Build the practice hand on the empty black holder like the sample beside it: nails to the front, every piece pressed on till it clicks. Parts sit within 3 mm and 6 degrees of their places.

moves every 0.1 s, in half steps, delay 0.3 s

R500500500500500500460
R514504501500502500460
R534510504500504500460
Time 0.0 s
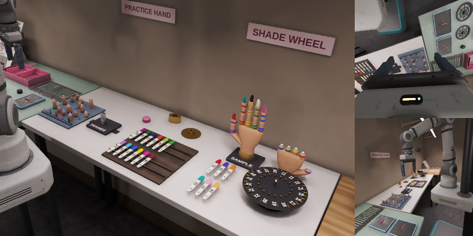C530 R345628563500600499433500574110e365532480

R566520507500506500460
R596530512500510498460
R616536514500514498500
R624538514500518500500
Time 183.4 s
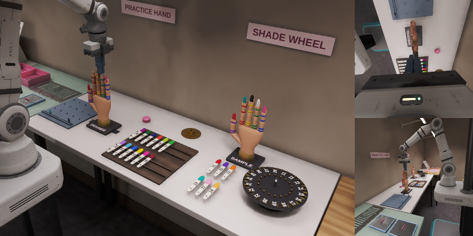C530 R427633562500600500558500582001e388535487

R500514500
R500504500
hold
R500502500
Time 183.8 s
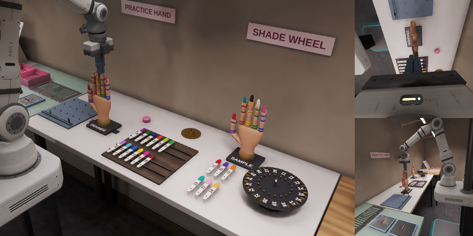C530 R427633562500600500558499582001e388535487

hold
hold
R500502500500500500513
hold
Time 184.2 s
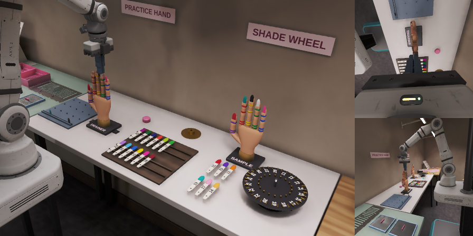C530 R427633562500600500558500582001e388535487

hold
hold
hold
hold
R498486500
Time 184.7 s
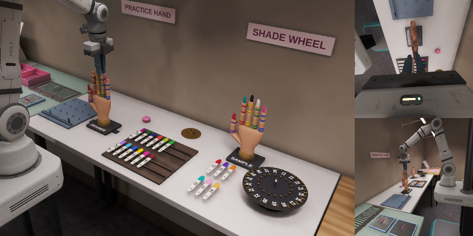C530 R427633562500600500558500582014e388535487

R492460500
R471454502
R440476503
R415520505
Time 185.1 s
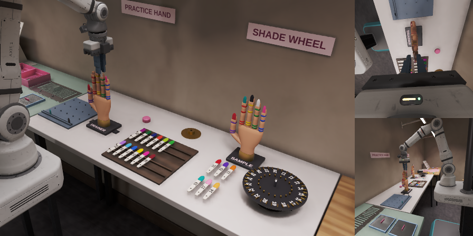C530 R427630562500600500558500582014e387534486

R404562507
R406592505
R415606505
R423612505
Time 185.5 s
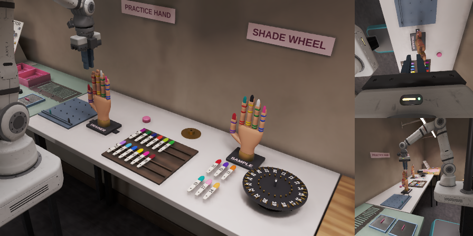C530 R410633563500600500558500582014e383533484

R429616504501498502500
R444622503
R465628502
R483616502
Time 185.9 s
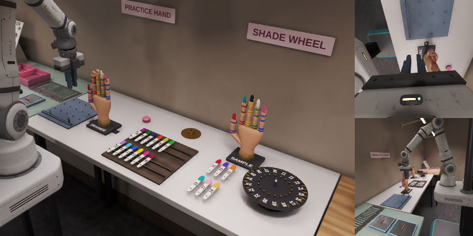C530 R393656563500600499557500582014e382536495

R493594503
R498560500
R500526498
hold
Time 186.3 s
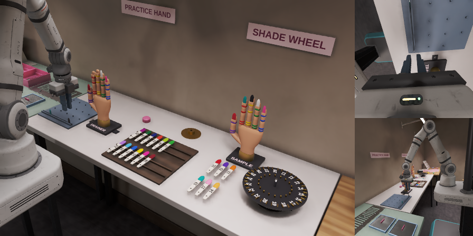C530 R388681564500600500557500582014e382544513

hold
hold
hold
hold
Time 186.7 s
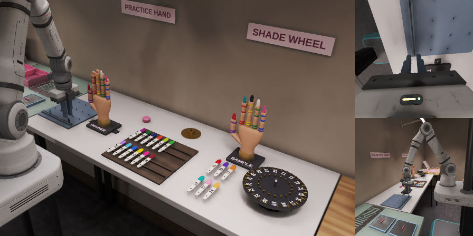C530 R388684564500600500557500582014e383546516

hold
R500518502
R500532502
R500530502
R500516500500500500486
hold
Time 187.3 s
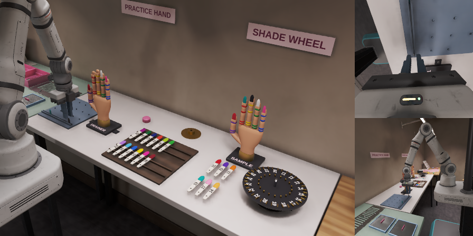C530 R388688564500600500557500582014e383548519

hold
R500500500
R500496500
R500472500
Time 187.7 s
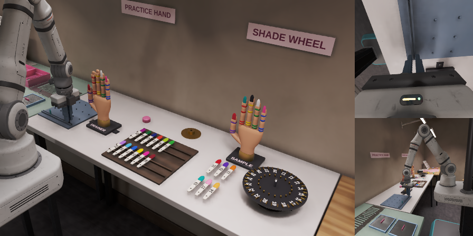C530 R388690564500600500557500582002e383549520

R500440500
R506406499
R515384499
R531376501
